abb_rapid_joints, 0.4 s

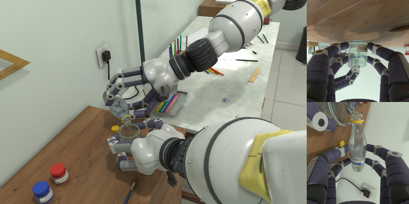R joints 93 -8 -110 62 39 -34 73, 975 316 105, 74 48 -48, 37 31 88, 52, tips 29 -39 234, 29 38 234, -29 39 234, -29 -40 234. L joints -59 128 24 109 -35 -23 53, 865 407 48, 81 -38 -45, 42 91 0, 62, tips 29 44 234, 29 -44 234, -29 -44 234, -29 44 234. Torso joints 586. Camera 463 926 653, 42 -70 -57, -88 -47 -6
T_ROB_R: MoveAbsJ [92.6,-8.0,-110.0,61.8,39.0,-34.0,73.4], vmax, fine, tool0;
T_ROB_R: g_MoveTo 51.7;
T_ROB_R: Set_thumb [29.4,-39.1,234.3];
T_ROB_R: Set_index [29.5,38.2,233.6];
T_ROB_R: Set_middle [-29.5,38.7,233.8];
T_ROB_R: Set_ring [-29.5,-40.3,234.1];
T_ROB_L: MoveAbsJ [-59.1,128.5,23.9,109.5,-34.8,-22.7,53.3], vmax, fine, tool0;
T_ROB_L: g_MoveTo 62.1;
T_ROB_L: Set_thumb [29.3,44.1,234.3];
T_ROB_L: Set_index [29.5,-43.5,234.2];
T_ROB_L: Set_middle [-29.5,-43.6,233.9];
T_ROB_L: Set_ring [-29.5,43.8,234.5];
Set_torso [585.5];

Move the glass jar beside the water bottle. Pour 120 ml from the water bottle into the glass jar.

T_ROB_R: MoveAbsJ [92.9,-8.1,-110.0,62.2,38.5,-35.1,73.6], vmax, fine, tool0;
T_ROB_R: g_MoveTo 37.1;
T_ROB_R: Set_thumb [29.4,-31.2,232.3];
T_ROB_R: Set_index [29.5,30.3,231.5];
T_ROB_R: Set_middle [-29.5,29.2,231.7];
T_ROB_R: Set_ring [-29.5,-29.3,231.2];
T_ROB_L: MoveAbsJ [-59.1,128.5,23.9,109.6,-34.8,-22.8,53.3], vmax, fine, tool0;
T_ROB_L: g_MoveTo 47.3;
T_ROB_L: Set_thumb [29.3,38.5,233.2];
T_ROB_L: Set_index [29.5,-33.8,232.2];
T_ROB_L: Set_middle [-29.5,-34.8,232.3];
T_ROB_L: Set_ring [-29.5,32.9,232.4];
